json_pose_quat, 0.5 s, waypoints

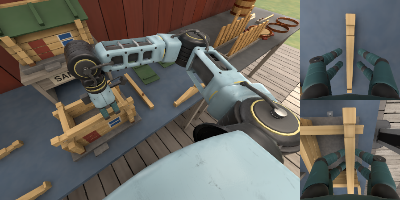R 385 -45 952, 0 1 -100, -100 -1 0, 15, tips 18 -16 129, 19 16 130, -19 16 130, -19 -15 130. L 521 534 856, 0 0 -100, 98 17 0, 35, tips 19 26 131, 19 -26 131, -19 -26 131, -19 25 131. Base. Camera 114 -40 1337, 47 -33 -81, -57 -82 0
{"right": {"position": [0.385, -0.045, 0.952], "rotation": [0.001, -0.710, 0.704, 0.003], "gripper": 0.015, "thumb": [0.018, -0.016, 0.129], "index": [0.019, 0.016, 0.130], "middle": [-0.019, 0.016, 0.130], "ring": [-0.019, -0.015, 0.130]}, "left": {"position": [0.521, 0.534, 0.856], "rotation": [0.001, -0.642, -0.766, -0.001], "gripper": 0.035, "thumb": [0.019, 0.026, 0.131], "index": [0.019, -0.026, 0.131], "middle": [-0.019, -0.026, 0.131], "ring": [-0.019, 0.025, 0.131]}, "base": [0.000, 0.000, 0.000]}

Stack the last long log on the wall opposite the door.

{"right": {"position": [0.383, -0.047, 0.930], "rotation": [-0.001, -0.714, 0.700, -0.001], "gripper": 0.000, "thumb": [0.018, 0.008, 0.117], "index": [0.019, -0.022, 0.104], "middle": [-0.019, -0.023, 0.102], "ring": [-0.019, 0.023, 0.103]}, "left": {"position": [0.522, 0.531, 0.830], "thumb": [0.019, 0.025, 0.131], "middle": [-0.019, -0.025, 0.132]}}
